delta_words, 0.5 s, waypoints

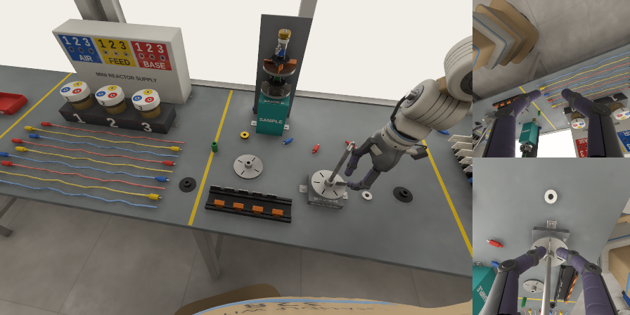R 282 475 308, -18 98 4, -13 2 -99, 15, tips 0 -16 146, 0 16 146. L -377 298 158, 13 97 22, -86 0 52, 33, tips 0 25 146, 0 -25 147. Base. Head -14 52. Camera 567, 0 79 61, 100 0 0

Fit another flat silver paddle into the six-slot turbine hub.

R left 40 down 2 near 73 tipaway 0 open 1t500500500i500500500 L right 0 tipaway 0 open 1t500500500i500500500 B500501500 E500499
